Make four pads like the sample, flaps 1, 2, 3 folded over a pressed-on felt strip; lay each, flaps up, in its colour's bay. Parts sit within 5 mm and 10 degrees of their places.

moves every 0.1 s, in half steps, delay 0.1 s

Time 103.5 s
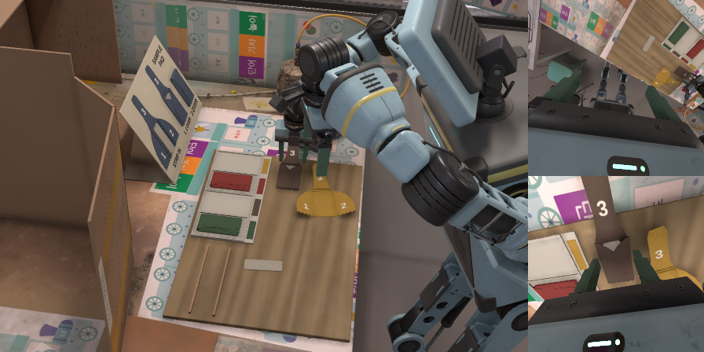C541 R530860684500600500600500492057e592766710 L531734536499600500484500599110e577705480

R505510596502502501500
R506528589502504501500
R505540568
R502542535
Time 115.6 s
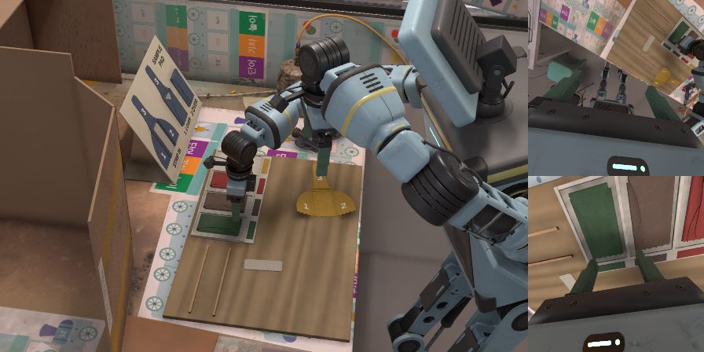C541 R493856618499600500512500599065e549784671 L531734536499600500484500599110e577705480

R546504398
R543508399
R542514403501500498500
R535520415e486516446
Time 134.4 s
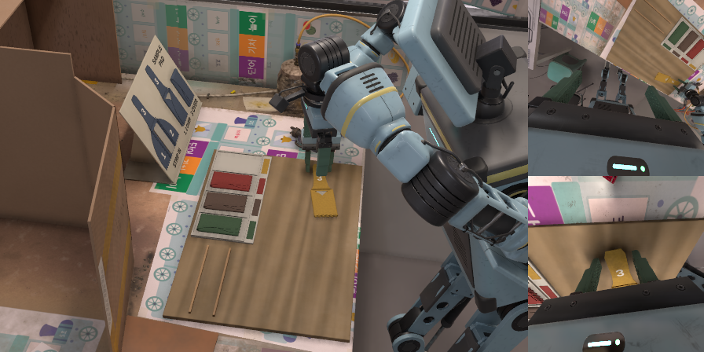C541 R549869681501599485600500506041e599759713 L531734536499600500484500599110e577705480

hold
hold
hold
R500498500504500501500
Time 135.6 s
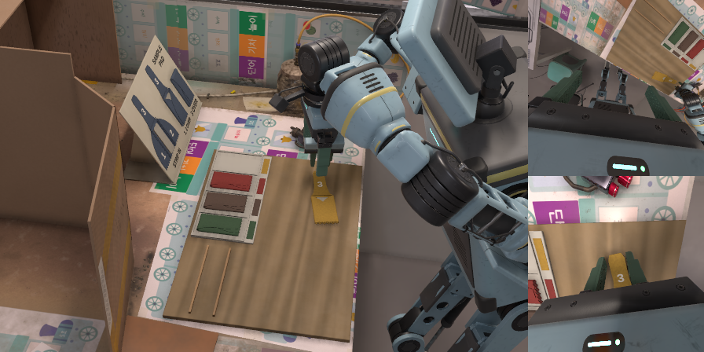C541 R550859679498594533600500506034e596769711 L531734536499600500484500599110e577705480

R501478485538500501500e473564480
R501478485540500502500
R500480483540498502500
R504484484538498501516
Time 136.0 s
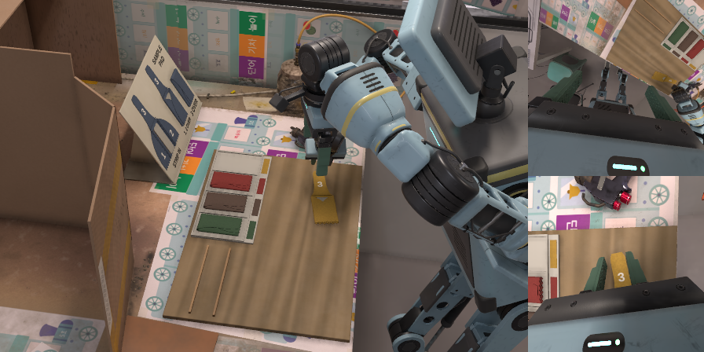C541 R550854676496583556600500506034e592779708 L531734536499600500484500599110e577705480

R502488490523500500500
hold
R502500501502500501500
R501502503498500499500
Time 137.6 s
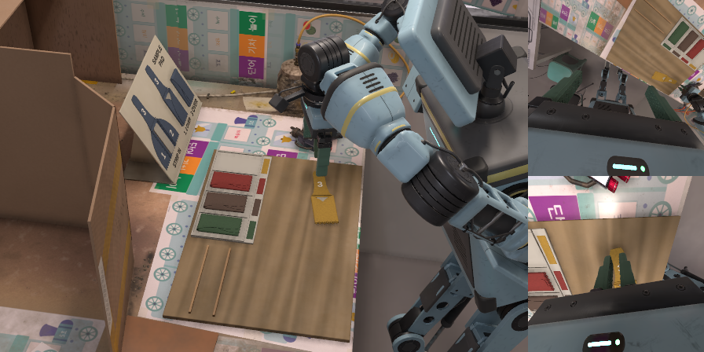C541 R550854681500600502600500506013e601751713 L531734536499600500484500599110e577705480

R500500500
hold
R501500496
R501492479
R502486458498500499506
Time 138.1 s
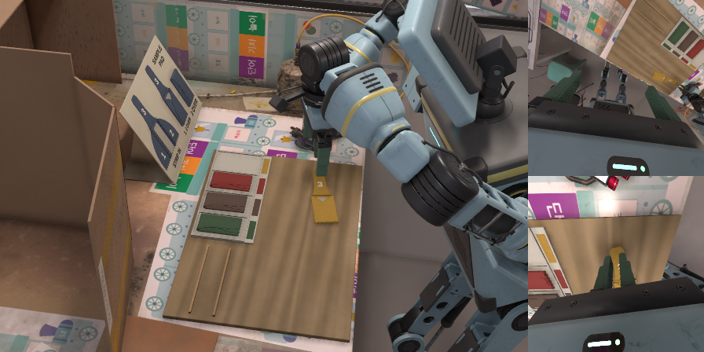C541 R550854680500600500600500507013e601750713 L531734536499600500484500599110e577705480

R506490432
R507498411500500500516
R506506402
R507514405501500498512
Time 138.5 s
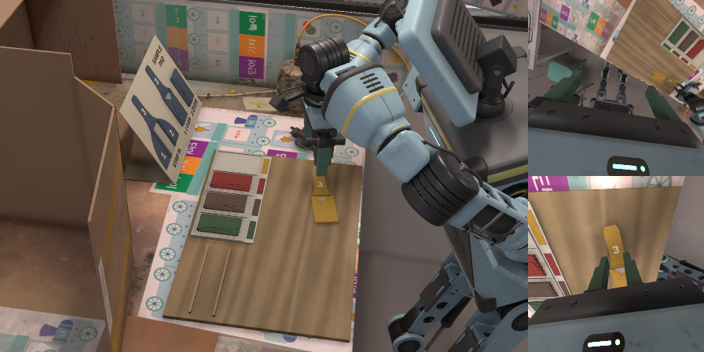C541 R551852667500600500600500506030e599756713 L531734536499600500484500599110e577705480

R506522415
R504528431498498499509
R502530458
R503528480500500500500
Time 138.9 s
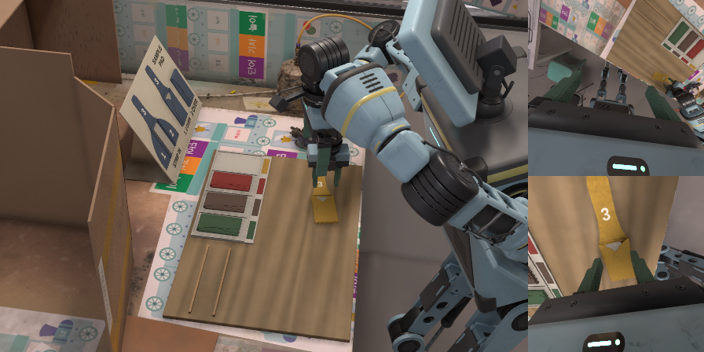C541 R552856649500600500600500507051e594775709 L531734536499600500484500599110e577705480

R502518494
R501506498
hold
R500500500
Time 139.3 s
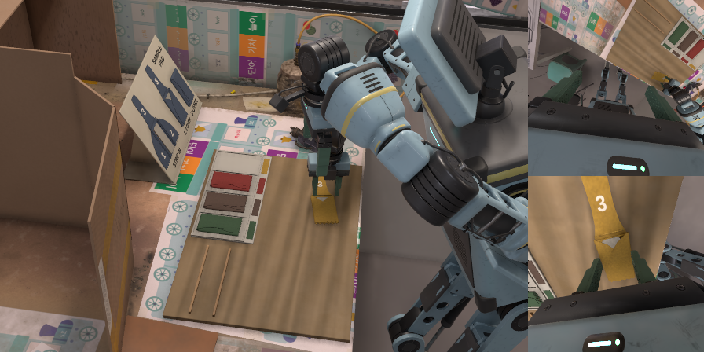C541 R552860646500600500600500506051e593780708 L531734536499600500484500599110e577705480

R499500504
R497494520
R496488539
R496492564
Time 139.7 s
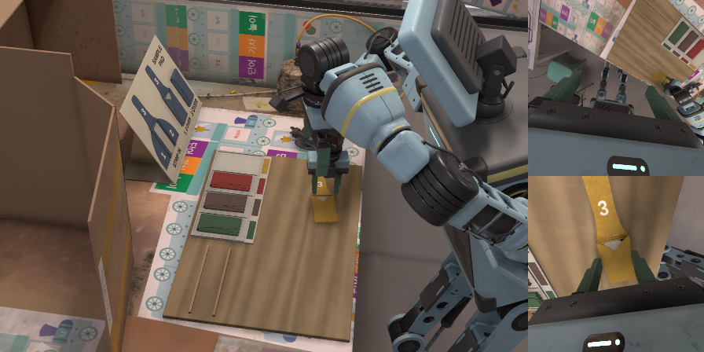C541 R551858651500600500600500507051e594775709 L531734536500600500484500599110e577705480

R494500585
R492510593499500502500
R492520591
R492532574
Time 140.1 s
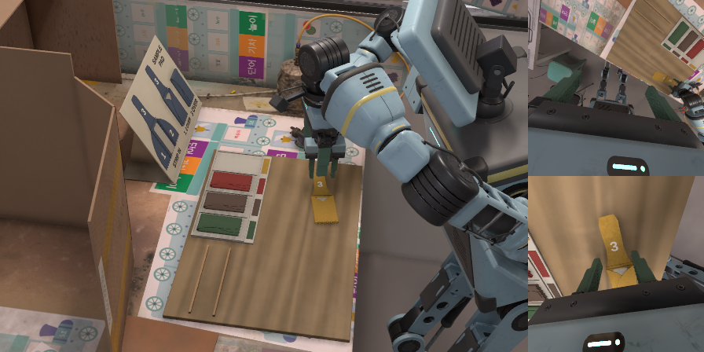C541 R550860667500600500600500507051e597764712 L531734536499600500484500599110e577705480

R494540551502502501500
R499540527
R501532509
R500518500
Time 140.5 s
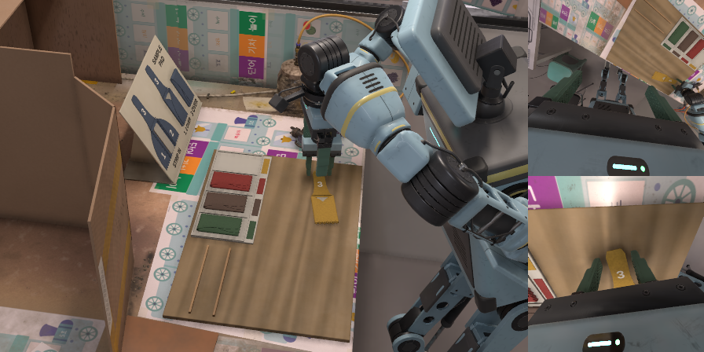C541 R549869677500600500600500506051e598764712 L531734536500600500484500599110e577705480

hold
hold
R500500500500500500481
hold
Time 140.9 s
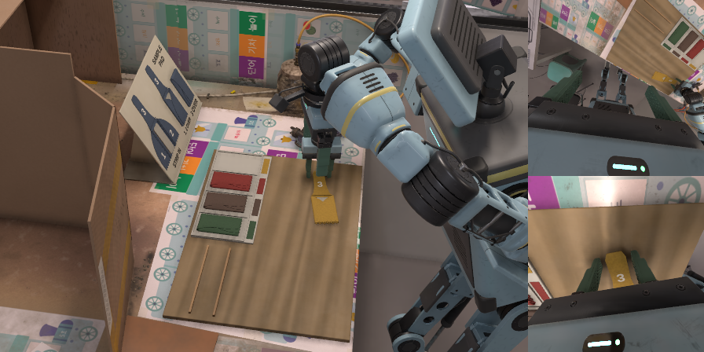C541 R549870677500600500600500506048e598765712 L531734536499600500484500599110e577705480

hold
hold
R500498500502500501500
R501488498515498499500
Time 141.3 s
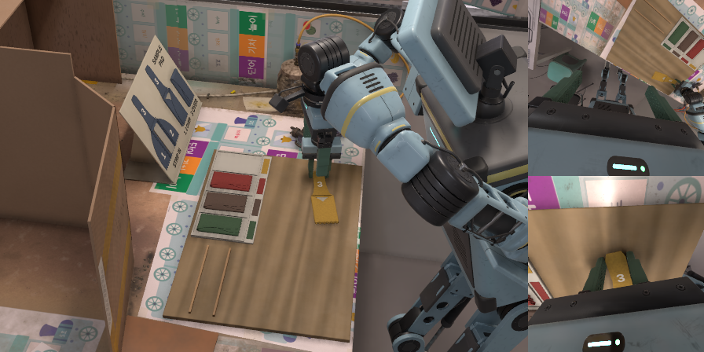C541 R549870677500600501600500506037e598765712 L531734536499600500484500599110e577705480

R501476498530498500500
R501470496538500501500
R501470496540500502500
R500472494540500502500e480546486
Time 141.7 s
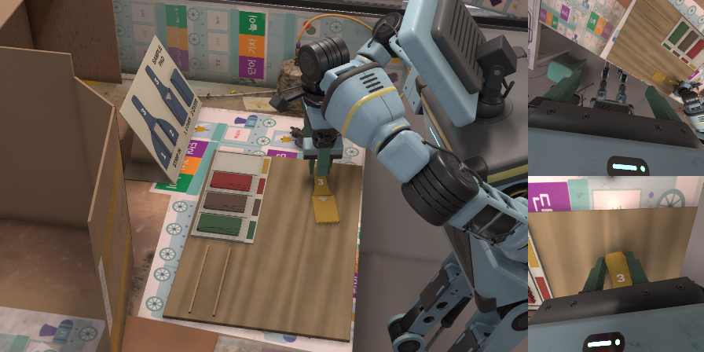C541 R550863676499597526600500506037e596771711 L531734536499600500484500599110e577705480

R499472491540500502500
R500472489540498502500
R502474488540498502500
R500474487540500502500
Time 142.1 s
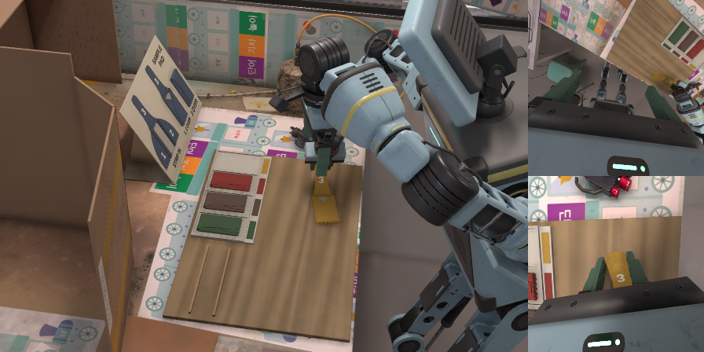C541 R549857674496585553600500507037e591783706 L531734536500600500484500599110e577705480

R502478484538500501500e462554465
R504486484527500501500e451518471
R503490491517502500500e445482482
R504494495511502498500e443466486
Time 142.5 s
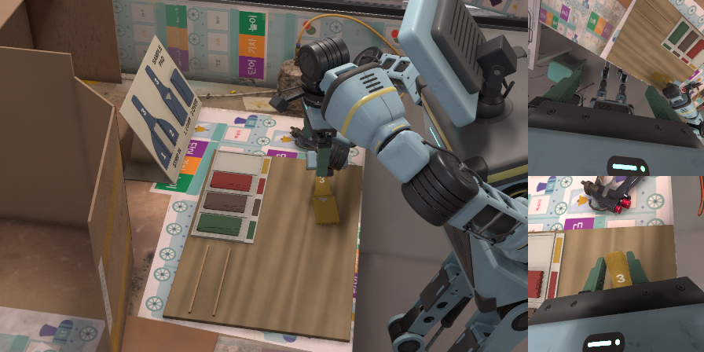C541 R550853670495572570600501507037e581788700 L531734536499600500484500599110e577705480

R503494497511502500500e443464481
R504494495511502500500e444466478
R502494494511502500500e448470474
R501496498511500500512e461478479
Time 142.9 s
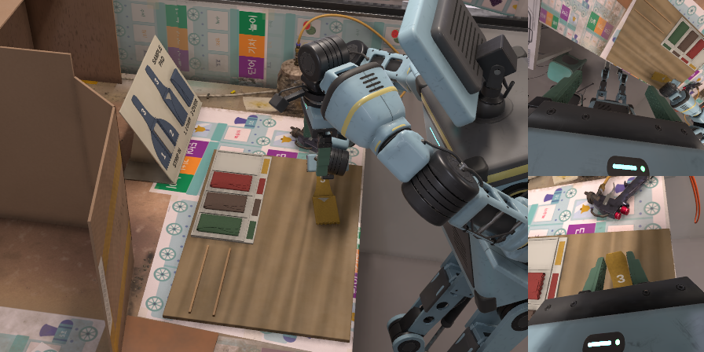C541 R550852669495566575600500506036e572782697 L531734536499600500484500599110e577705480

hold
R502498501
hold
R500502506490500498500
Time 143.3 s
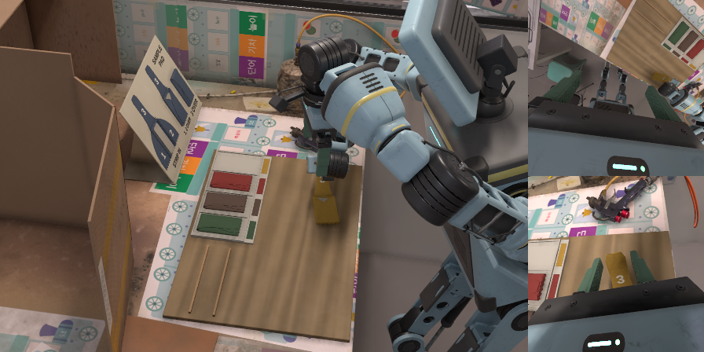C541 R550851669495563577600500507049e567779694 L531734536500600500484500599110e577705480

R498508516475500499500
R498510523464502500500
R501510522460500498500
R500510517460500498500
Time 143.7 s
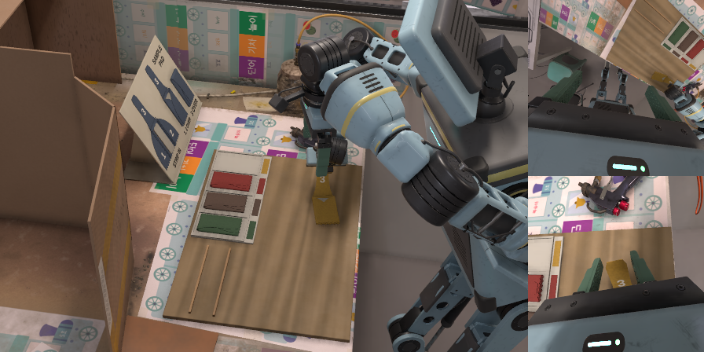C541 R550853674496580561600500506049e578772704 L531734536499600500484500599110e577705480

R497508514462500499500
R498506512462500499500
R499504508460500498500
R499504504460502500491
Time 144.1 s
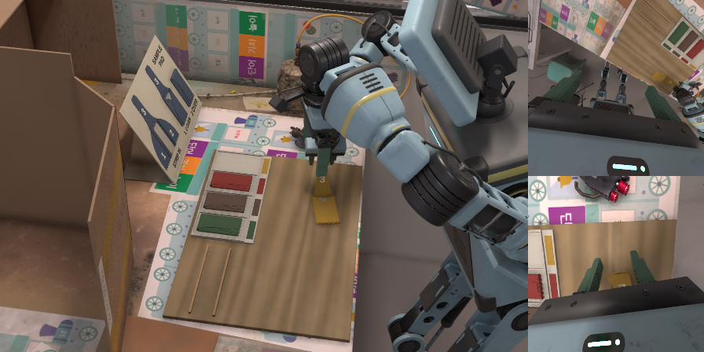C541 R549855676498592539600500507049e589766709 L531734536500600500484500599110e577705480

R497502501460502500500
R500502500460500498465
R499502496462500499500
R499500496470500500500
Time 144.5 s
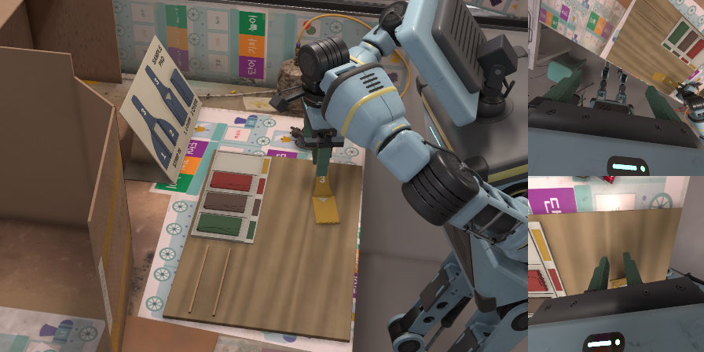C541 R549855677499600510600500507018e601760713 L531734536500600500484500599110e577705480

hold
R500500500
hold
hold
R503472469500498500500
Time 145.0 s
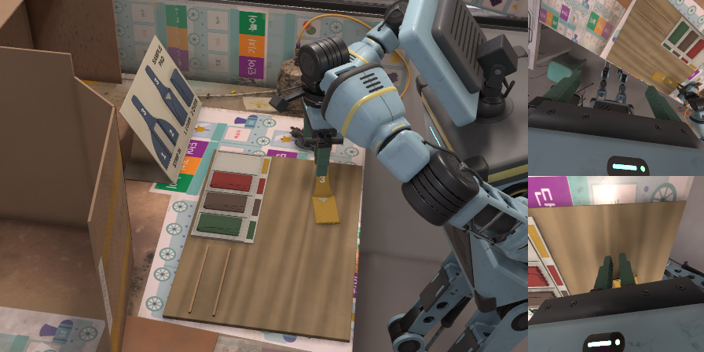C541 R549856676500600500600500507013e604759714 L531734536500600500484500599110e577705480

R506448443500496500500
R507452445
R506470455
R504484448499500497500
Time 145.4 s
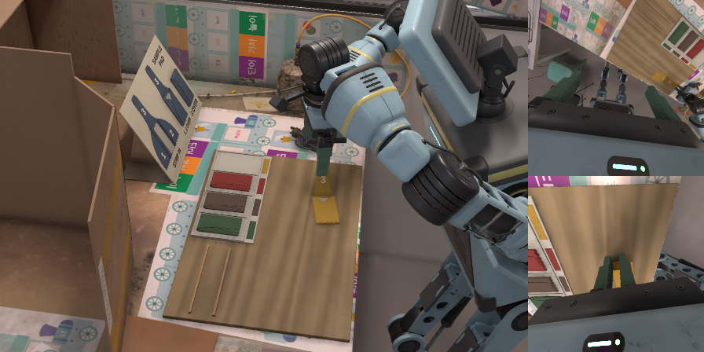C541 R551847666499600500600501508013e603758713 L531734536499600500484500599110e577705480

R503494433
R505504429
R506516432
R506530438
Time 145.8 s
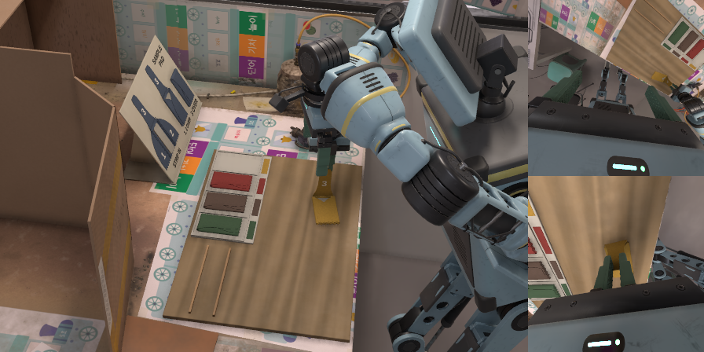C541 R551846652500600500600500508013e593763711 L531734536500600500484500599110e577705480

R506540443e438530473
R505548451e440526472
R502552460500498500500e450530473
R504554472
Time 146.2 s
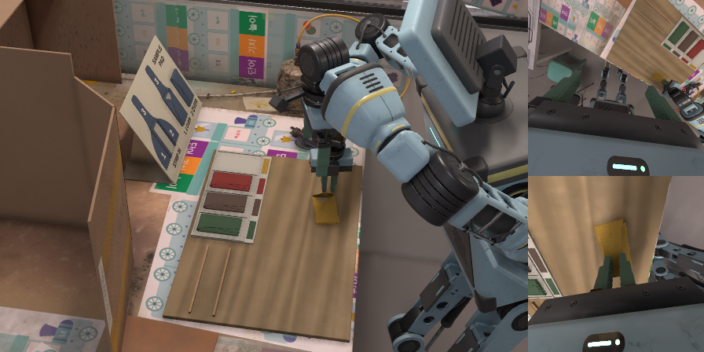C541 R552855640500600500600500508013e580770705 L531734536499600500484500599110e577705480

R503550480
R502542488
R501534496
R499508502
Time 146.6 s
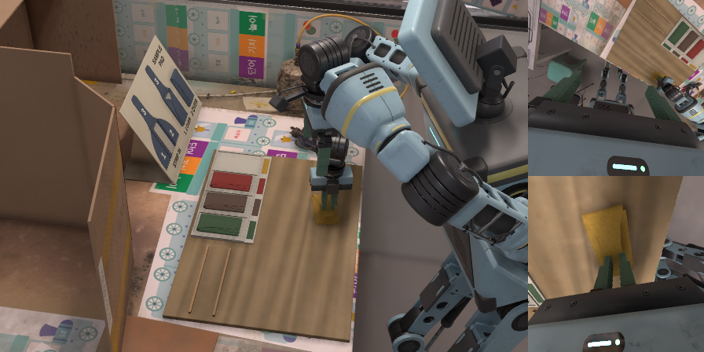C541 R553865636500600500600500509013e576774702 L531734536499600500484500599110e577705480

R498484510500500500540
R498482516500500500540
R498492516500500500540
R498498510500500500540
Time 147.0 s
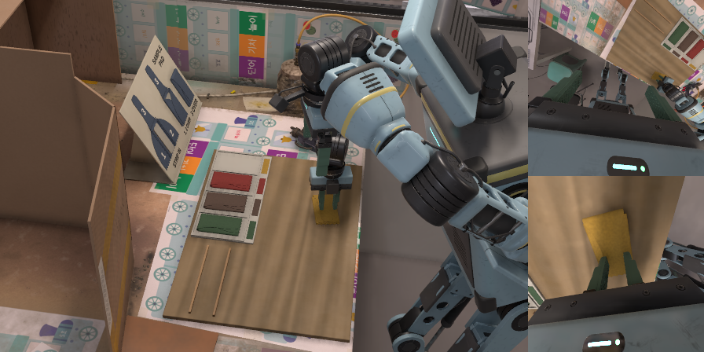C541 R553864639500600500600500509041e578773704 L531734536499600500484500599110e577705480

R499500504500500500534
hold
hold
R498512499500502500500
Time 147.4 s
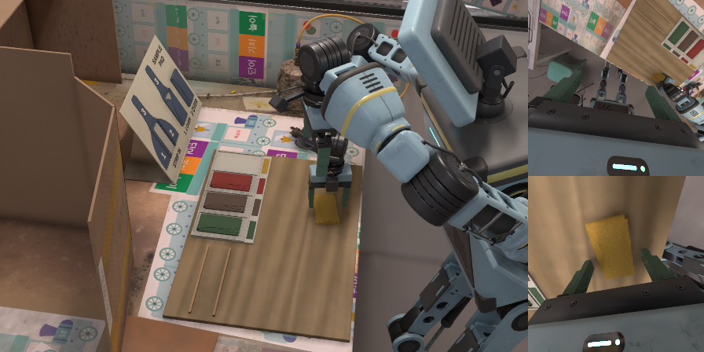C541 R553864639500600500600500509082e579773704 L531734536500600500484500599110e577705480

R496522499
R496522499
R498516499502500501474
R500510500
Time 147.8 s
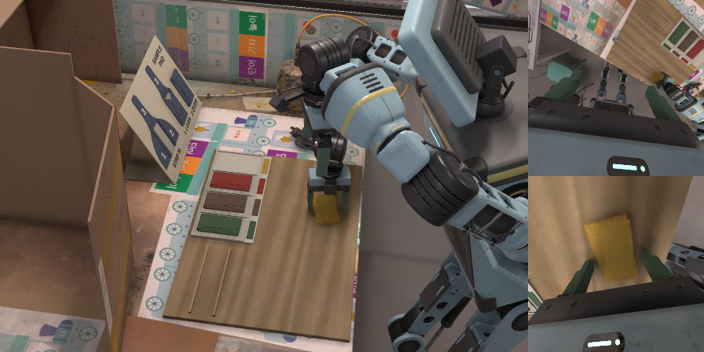C541 R552868639500600500600500508082e577775702 L531734536500600500484500599110e577705480

hold
hold
R498496499
R498476499
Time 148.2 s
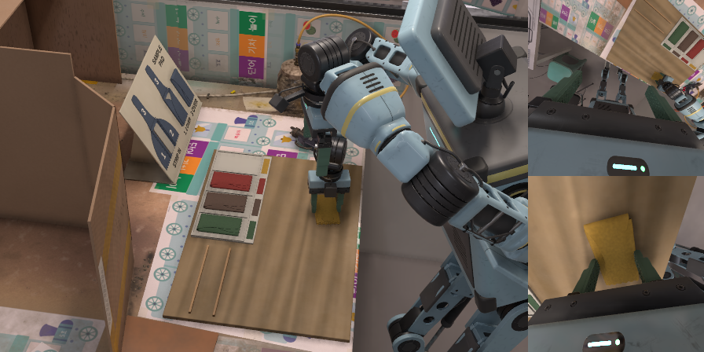C541 R552869639500600501600500508059e577775702 L531734536499600500484500599110e577705480

R495454502498496499500
R476444519498476499500
R451444542500456500500
R430458557499448502500
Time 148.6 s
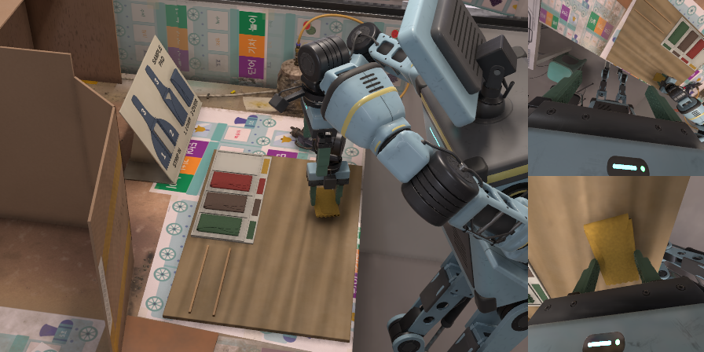C541 R548859642500600500598500520059e581769705 L531734536499600500484500599110e577705480

R421474565499448502500
R418486568500450500500e497482501
R417492570502450501500
R417494570501452503500
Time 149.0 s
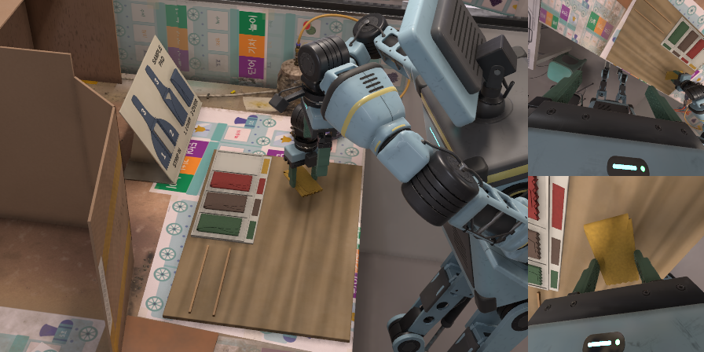C541 R531853656500600500583500555059e581766706 L531734536499600500484500599110e577705480

R416498572501452503500
R417500570501452503500
R417504570501452503500
R417510570502450501500
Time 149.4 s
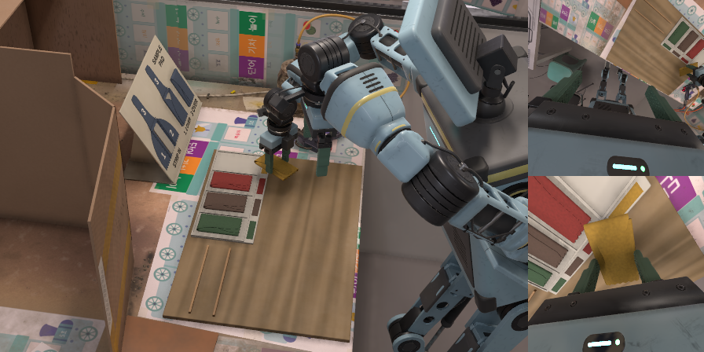C541 R513853671500600500559500581059e576767703 L531734536499600500484500599110e577705480

R419514570502450501500
R428518563501452503500e452512468
R441522551501456503500
R462524533504466501500
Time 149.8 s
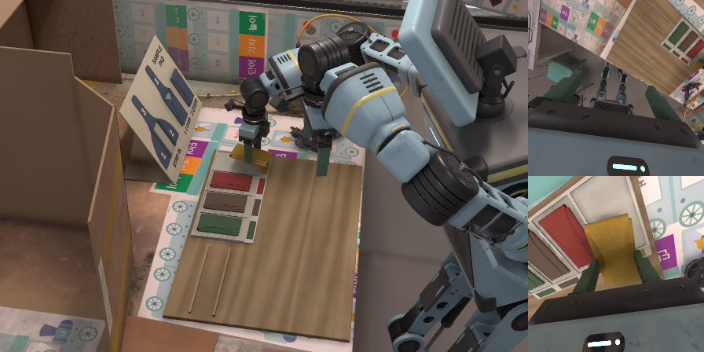C541 R497857685500600499526500596059e566770696 L531734536500600500484500599110e577705480

R481526517502476501500
R493518508502488501500
hold
hold
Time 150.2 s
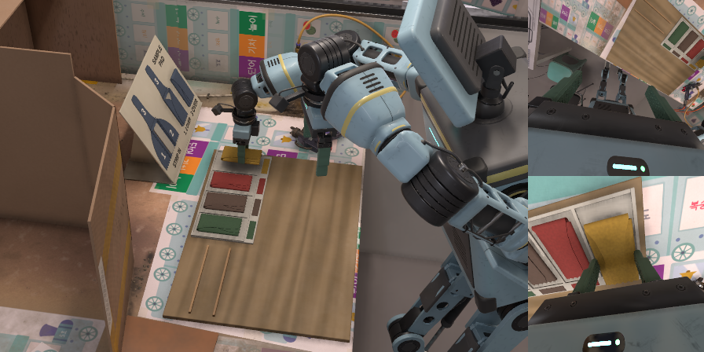C541 R493861688500600500512500599059e563773693 L531734536499600500484500599110e577705480

hold
R487512500
R477524500
R481528499
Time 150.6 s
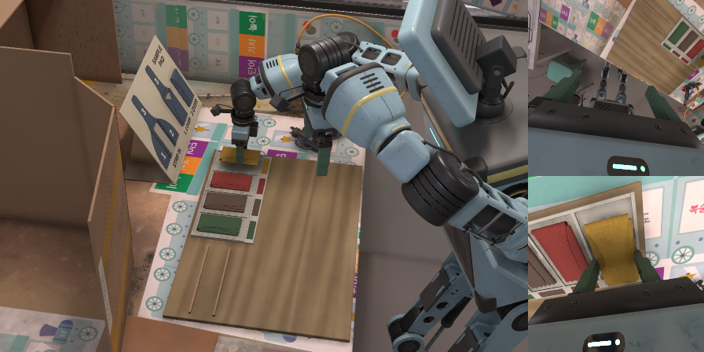C541 R490864688500600500512500599059e560775690 L531734536499600500484500599110e577705480

R491524501
hold
R500504500499500502500
hold
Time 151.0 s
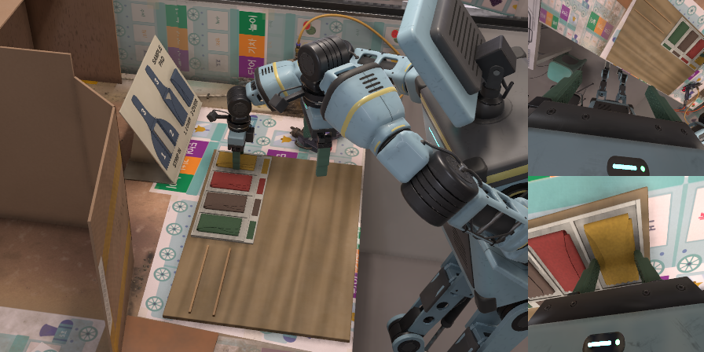C541 R489867688500600500512500599059e559777688 L531734536499600500484500599110e577705480

hold
R500500500500500500506
hold
R500496500
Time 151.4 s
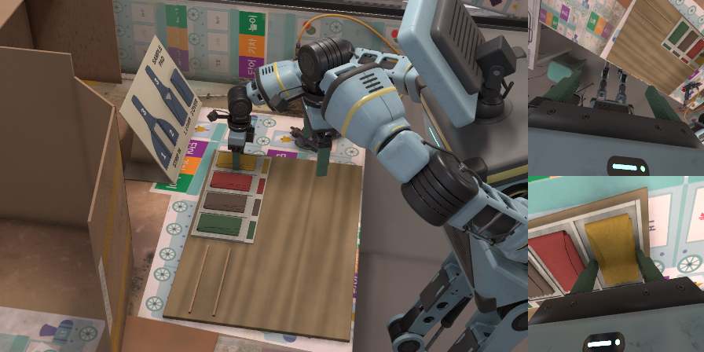C541 R489867688500600500512500599065e559777688 L531734536499600500484500599110e577705480

R500486500
R500474500
R501460498
R501450498
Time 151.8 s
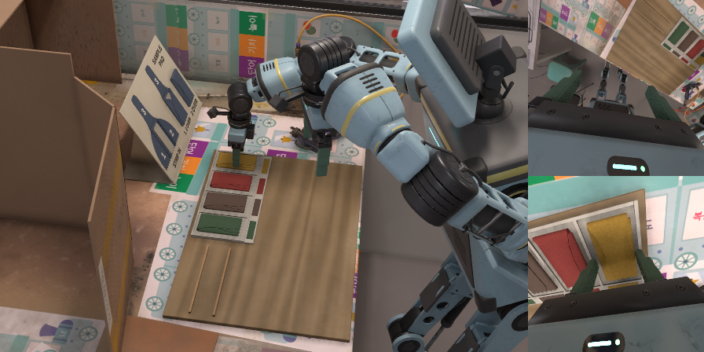C541 R489861688500600500512500599065e560774691 L531734536500600500484500599110e577705480

R506434500
R516420502498500499504
R533416503e539454540
R547424505501500498511
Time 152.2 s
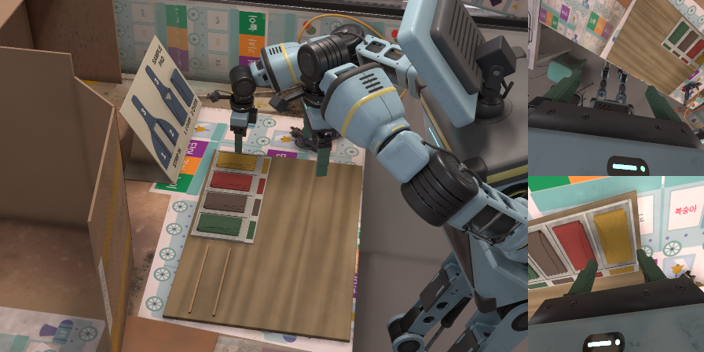C541 R493845689499600500512500599069e567766698 L531734536500600500484500599110e577705480

R557444506
R557466506498500499520
R547482506498500499500
R533494503
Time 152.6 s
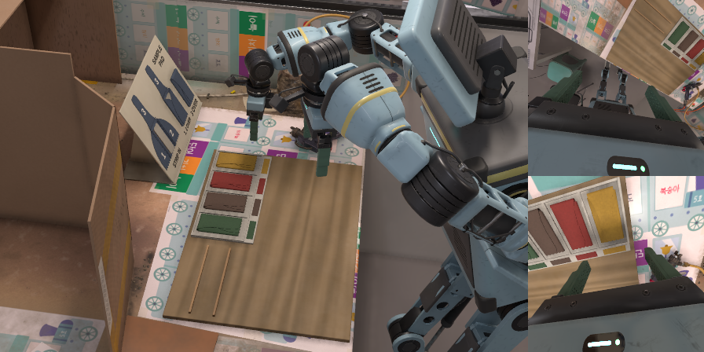C541 R503836690499600500512500599100e577762704 L531734536500600500484500599110e577705480

R516500502
R504500499
hold
R500500500
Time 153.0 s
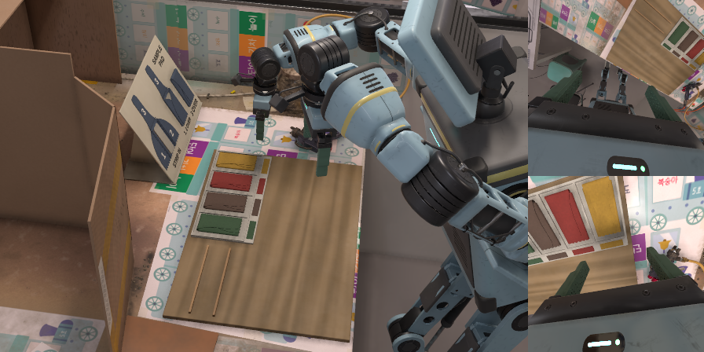C541 R506836691500600500512500599100e581761706 L531734536500600500484500599110e577705480

hold
hold
hold
hold
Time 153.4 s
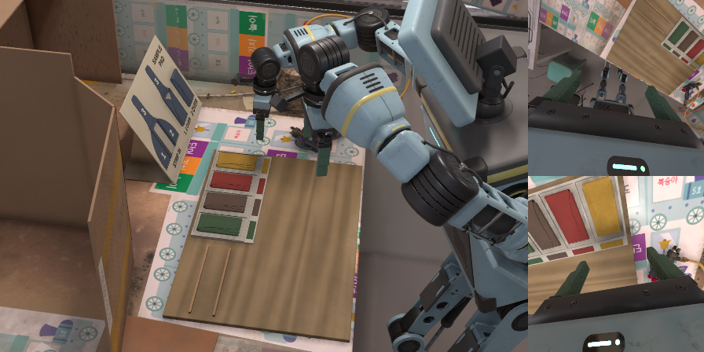C541 R507836691500600500512500599100e581761706 L531734536499600500484500599110e577705480

hold
hold
hold
hold
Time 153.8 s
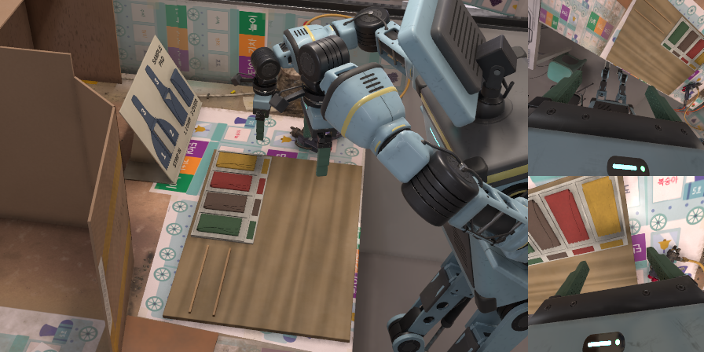C541 R507836691500600500512500599100e581761706 L531734536499600500484500599110e577705480

done
